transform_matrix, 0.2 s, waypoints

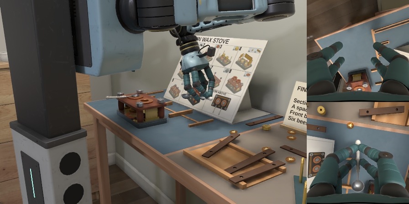R 326 -166 931, -2 -39 -92, -100 7 -1, 0, tips 18 -5 131, 19 7 131, -19 10 132, -19 -10 132. L 404 316 952, 0 0 -100, 84 -54 0, 59, tips 18 38 131, 19 -38 131, -19 -38 131, -19 38 131. Base. Camera -441 -746 1179, 66 70 -27, 72 -70 -3
right matrix: -0.068 -0.997 -0.020 0.326 -0.918 0.071 -0.391 -0.166 0.392 -0.008 -0.920 0.931; gripper: 0.000; thumb: 0.018 -0.005 0.131; index: 0.019 0.007 0.131; middle: -0.019 0.010 0.132; ring: -0.019 -0.010 0.132
left matrix: 0.542 0.841 -0.001 0.404 0.841 -0.542 0.002 0.316 0.001 -0.002 -1.000 0.952; gripper: 0.059; thumb: 0.018 0.038 0.131; index: 0.019 -0.038 0.131; middle: -0.019 -0.038 0.131; ring: -0.019 0.038 0.131
base: 0.000 0.000 0.000

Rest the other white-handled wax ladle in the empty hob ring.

right matrix: 0.253 -0.961 0.108 0.354 -0.883 -0.275 -0.381 -0.127 0.396 0.001 -0.918 0.946; thumb: 0.018 -0.003 0.130; index: 0.019 0.003 0.129; middle: -0.019 0.003 0.129; ring: -0.019 -0.003 0.129
left matrix: 0.542 0.841 -0.001 0.404 0.841 -0.542 0.002 0.317 0.001 -0.002 -1.000 0.951; thumb: 0.019 0.038 0.131
